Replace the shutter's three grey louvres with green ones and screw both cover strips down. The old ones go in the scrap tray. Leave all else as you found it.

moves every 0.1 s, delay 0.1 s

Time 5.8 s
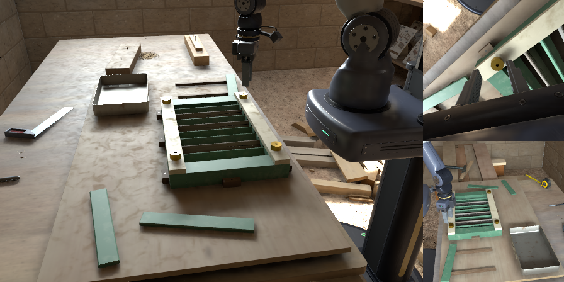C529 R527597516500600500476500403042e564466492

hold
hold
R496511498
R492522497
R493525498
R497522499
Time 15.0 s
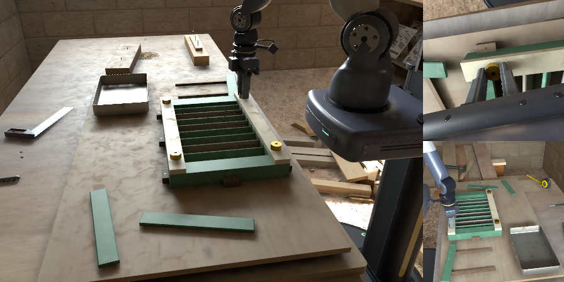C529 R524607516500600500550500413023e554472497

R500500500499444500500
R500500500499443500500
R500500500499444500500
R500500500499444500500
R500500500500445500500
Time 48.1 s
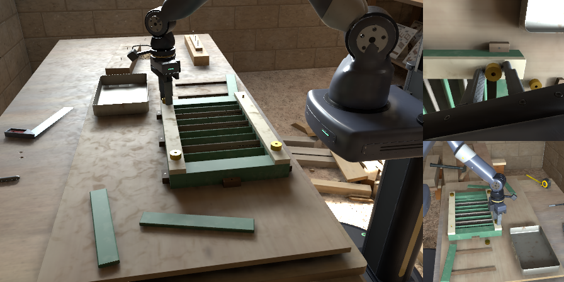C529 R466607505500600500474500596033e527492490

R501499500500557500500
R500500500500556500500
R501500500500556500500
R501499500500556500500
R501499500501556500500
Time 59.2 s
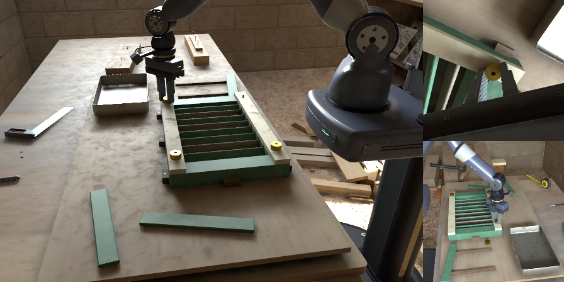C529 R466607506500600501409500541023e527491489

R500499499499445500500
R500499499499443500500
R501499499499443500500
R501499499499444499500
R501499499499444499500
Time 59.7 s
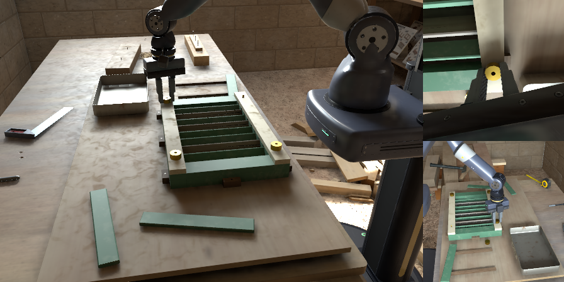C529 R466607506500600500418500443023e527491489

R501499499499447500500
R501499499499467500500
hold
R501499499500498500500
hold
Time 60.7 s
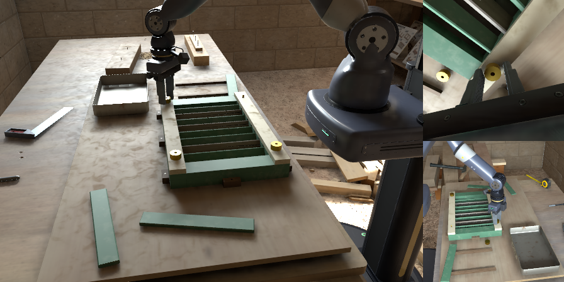C529 R466607505500600499457499410033e527491489

R501500501500504500500
R501500501501524500500
R501499500501544500500
R501499499500554500500
R501499500500556500500
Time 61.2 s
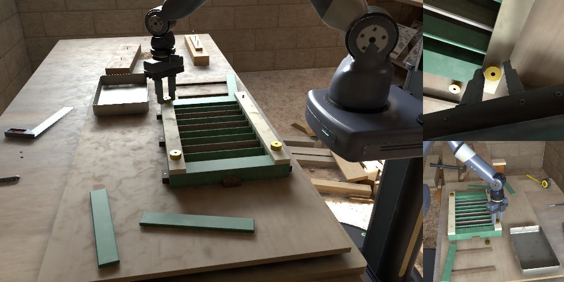C529 R466607505500600500416500446033e527491489

R501499501500556500500
R501499500500557500500
R501500500500556500500
R501500500500555500500
R501499500500557500500
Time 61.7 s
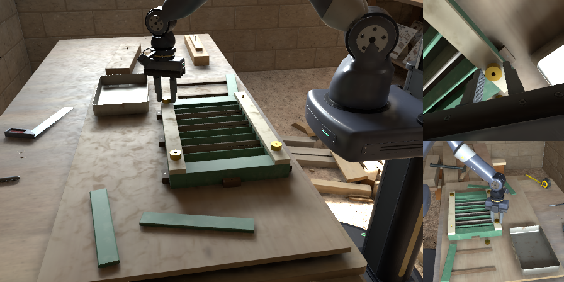C529 R466607505500600500407500536033e527491490

R501499500500556500500
R500499500500556500500
R500500500500556499500
R501499500500555499500
R501499500501555500500
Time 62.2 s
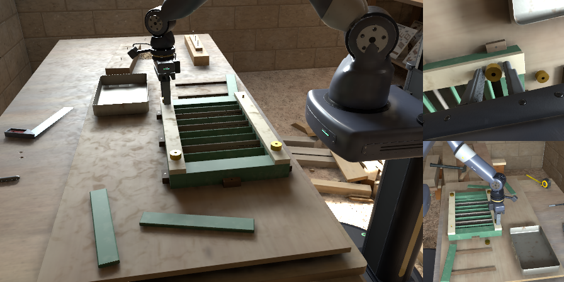C529 R466607505500600500495500600033e527492490

R501499500501556500500
R501500500500556500500
R501499500500556500500
R501499500500555500500
R501499500501556500500
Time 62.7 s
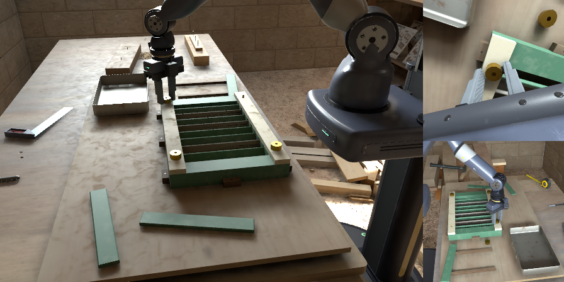C529 R466607505501600500584500555033e527492489

R501499500501556500500
R501499500500557501500
R501499500500556501500
R501500500500556500500
R500500500500556500500
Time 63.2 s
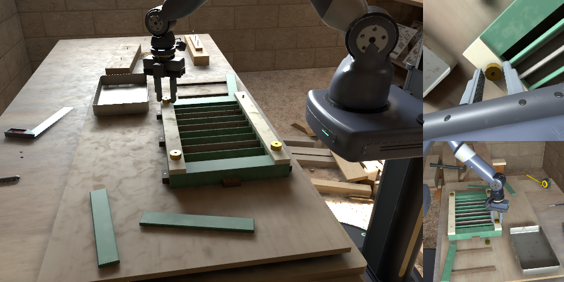C529 R466607505500600500589500455033e527492490

R501499500501556500500
R501499500501552500500
R501499500500532500500
R501500500500511500500
hold
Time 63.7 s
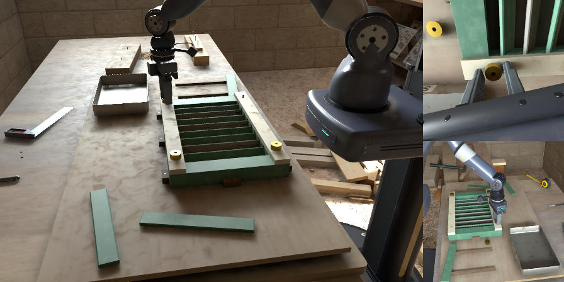C529 R466607505500600500538500407033e527492489

R501499500500500500467
hold
R500499500
hold
R500500500500496500500
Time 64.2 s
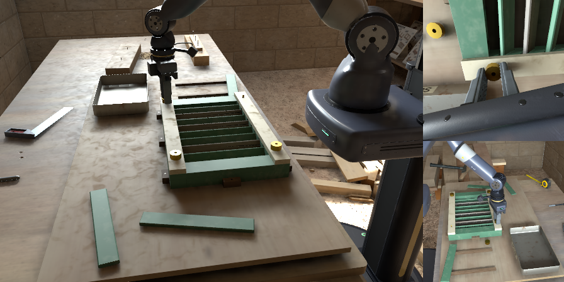C529 R466607505500600500538500407023e527492489

R500499500500476500500
R500499500500455500500
R500499500499446500500
R500499500499445500500
R501499500499444500500
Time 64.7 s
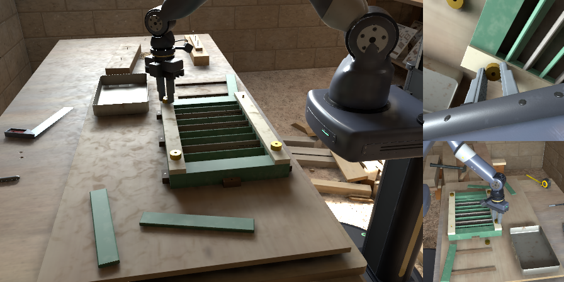C529 R466607505500600500591500458023e527492489

R501499500499443500500
R501499500499444500500
R501499500499444500500
R501499500499445500500
R501499500499444500500
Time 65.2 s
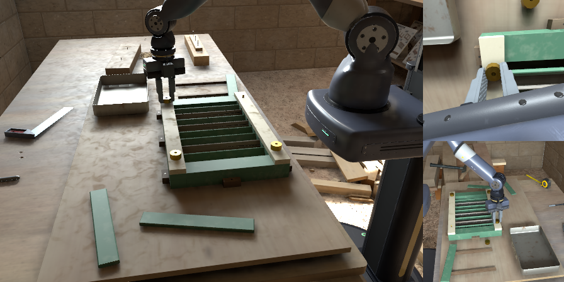C529 R466607505500600500581500558023e527491489

R501499500499444500500
R501499500500445500500
R501499500500445500500
R501499500500444500500
R501499500500444500500
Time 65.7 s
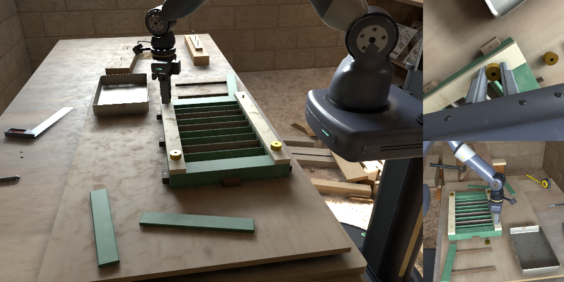C529 R466607505499600500491500600023e527491489

R501499500500443499500
R501499500500444500500
R501499500499445500500
R501499500500444500500
R501499500500443500500
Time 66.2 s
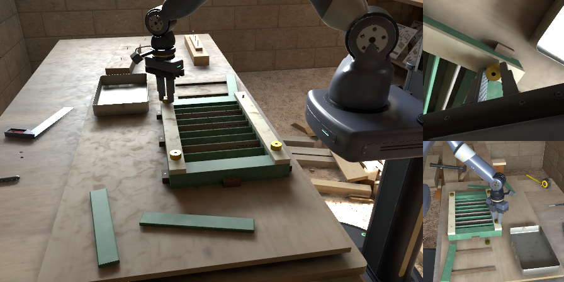C529 R466606505499600500409499542023e527491489

R501499500500443500500
R501499500500443500500
R501499500499445500500
R500499500499443500500
R500499500500443500500
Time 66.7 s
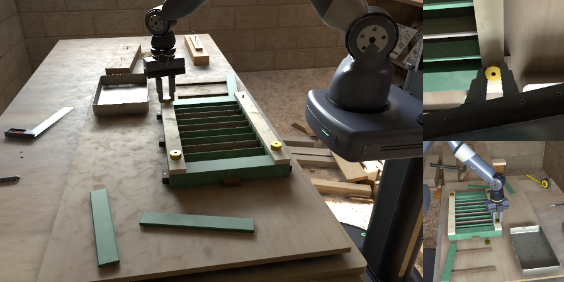C529 R466606505500600500419500442023e527491490

R500499500500449500500
R500499500500467500500
R500499500500488500500
hold
hold
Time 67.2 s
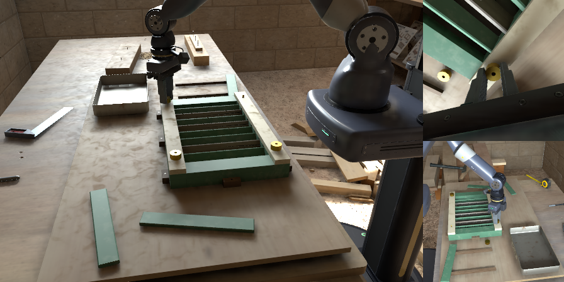C529 R466606505500600500457500410023e527491489

R500499500500500500510
hold
R501500500
hold
R501500500500504500500
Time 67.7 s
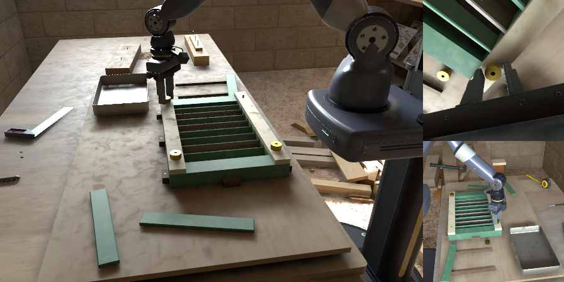C529 R466607505500600500457500410033e527491489

R501499500500522500500
R501499500500541500500
R501499500500550500500
R501499500500552500500
R501499500500551500500
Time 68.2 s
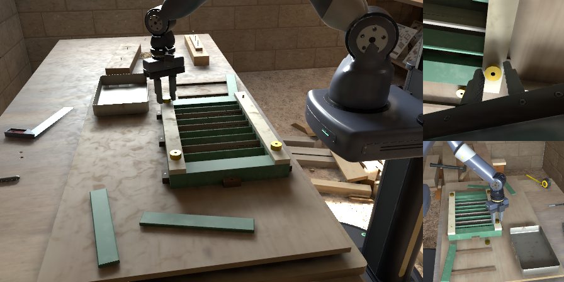C529 R466606505500600500409500460033e527491490

R501499500501551500500
R501500500501551500500
R501500500500552500500
R501499500500553500500
R501499500500551500500
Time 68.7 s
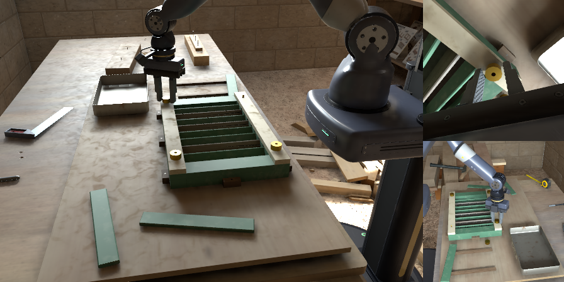C529 R466607505500600500415500552033e527491489

R500499500500551500500
R501500500500553500500
R501499500500553500500
R501499500500552500500
R501499500500552500500
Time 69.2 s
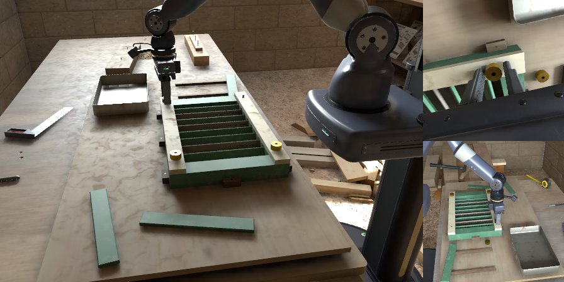C529 R466606505500600500495500600033e527491489

R501500500500551500500
R501499500500552500500
R501499500500552500500
R501499500501552500500
R501500500501547500500
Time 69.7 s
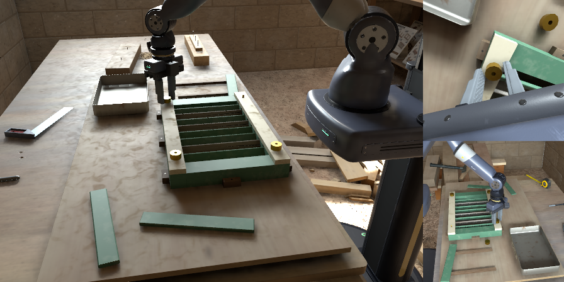C529 R466606505500600500579500561033e527491489

R500500500500530500500
hold
R501499500500502500500
R501499500500500500467
hold
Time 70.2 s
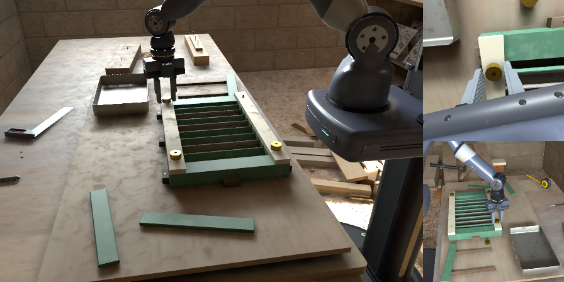C529 R466607505500600500593500538028e527492489

hold
hold
R501499500500497500500
R501499500500479500500
R501499500500459500500
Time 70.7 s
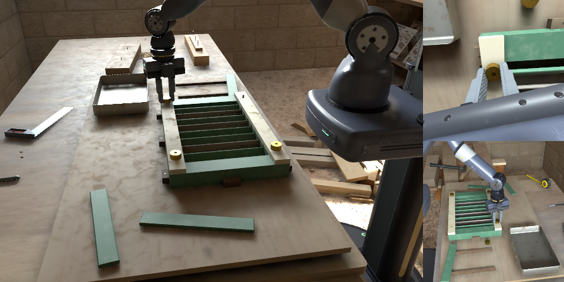C529 R466607505500600500587500549023e527491489

R501499500500449500500
R501499500499448500500
R501499500499449500500
R501499500500449500500
R501499500499448500500
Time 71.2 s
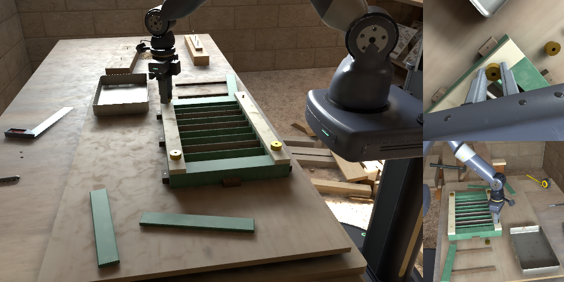C529 R466606505500600501510499600023e527491489

R501499500499448500500
R501499500499447500500
R501499500499448500500
R501499500499448500500
R501499500499449500500
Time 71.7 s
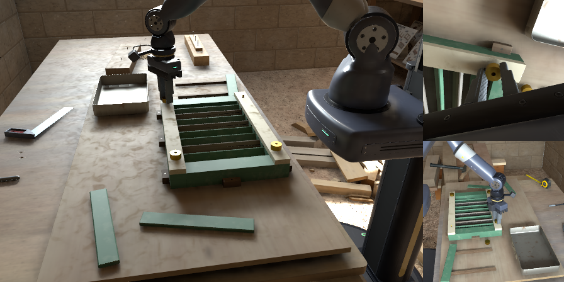C529 R466606505500600500423500564023e527491489

R501499500499449500500
R501499500499448500500
R501499500499448500500
R501499500500448500500
R500499500500448500500
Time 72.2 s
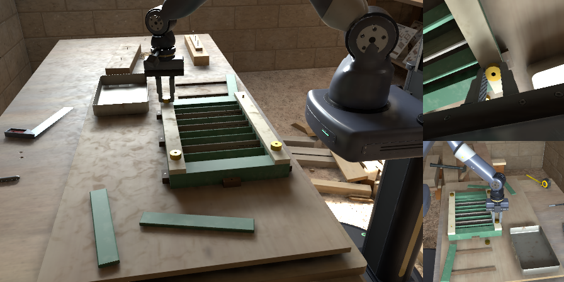C529 R466606505500600500403500474023e527491489

R500499500499448500500
R500499500499447500500
R501499500500451500500
R501497500500469500500
R501496500
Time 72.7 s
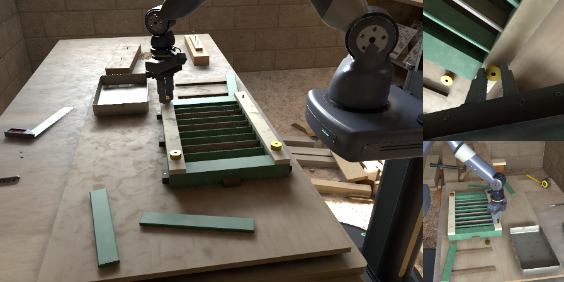C529 R466606505500600500455500411023e527491489

R501497500
R501498500500500500500
hold
hold
R499488498500509500500
R496479494500520500500
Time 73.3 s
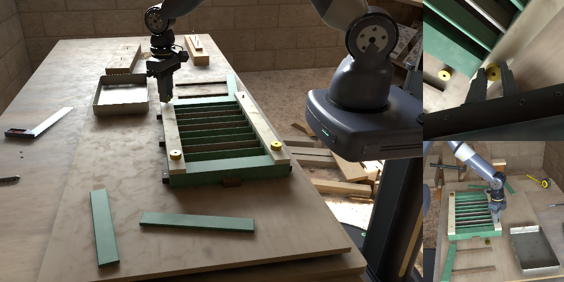C529 R466605505500600500455500411023e528490489

R487482480500535500500
R478492466500549500500
R471498456501556500500
R469499454501556500500
R470500454500555500500
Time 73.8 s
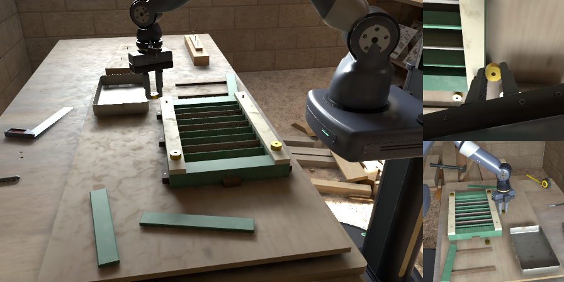C529 R456599490500600500405500469023e523493479

R470502455500557501500
R474508461500557501500
R480517469500556501500
R489532482500555500500
R496543492500553500500
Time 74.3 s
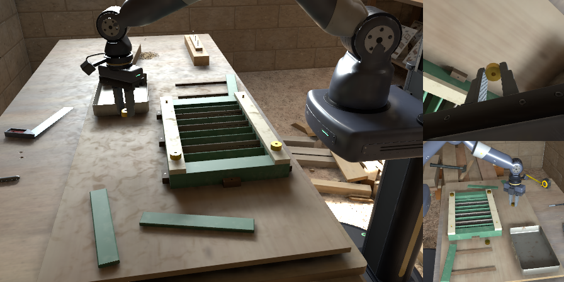C529 R442605469500600501426500567023e515506470

R500539499500537501500
R501526501500519501517
R501512501
hold
R501500500
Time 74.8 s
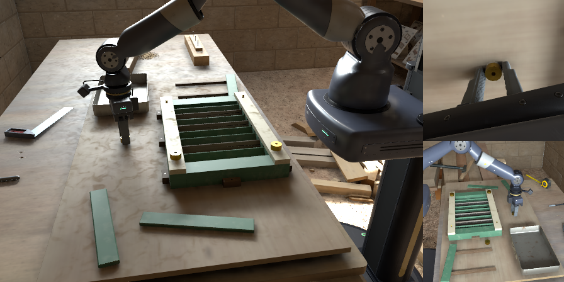C529 R441620468500600500464500593039e511514470

hold
hold
hold
R501487500500504500500
R501474500500509500503
R501461500500522500500
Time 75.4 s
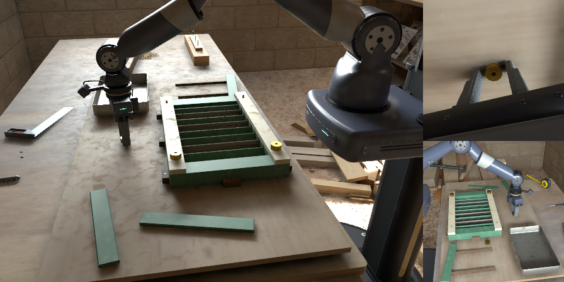C529 R441616468500600500468500595040e512510470

R503457497500535500500
R512461488500544500500
R522473478500547500500
R529486470500545500500
R532494466500542500500
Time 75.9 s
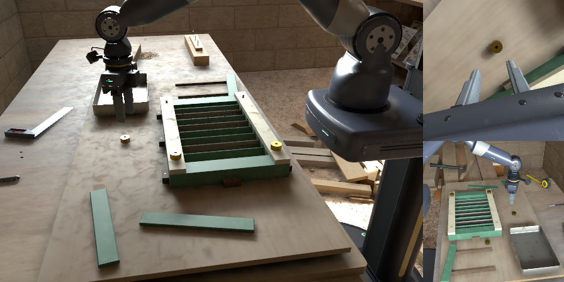C529 R448599461500600500537500593043e521496465

R534498464500541500500
R534499464500541500500
R534499465500540500500
R535499464500541500500
R534499465500540500500
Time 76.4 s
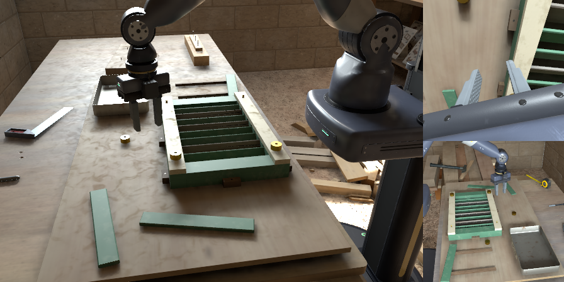C529 R466598442500600500591500542043e531486456

R533500465500540500500
R527502473500534500500
R519505481500527499500
R511504490499517499500
R504502497499507500500
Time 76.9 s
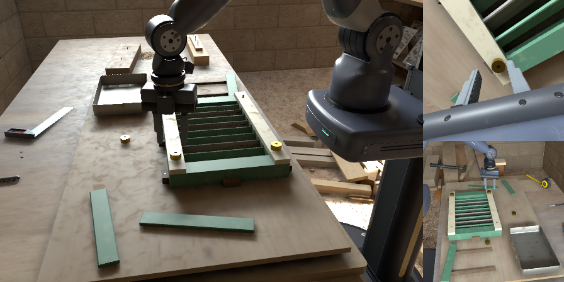C529 R480600427500600501598500481043e537483449

hold
hold
R501500501
hold
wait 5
R500506501
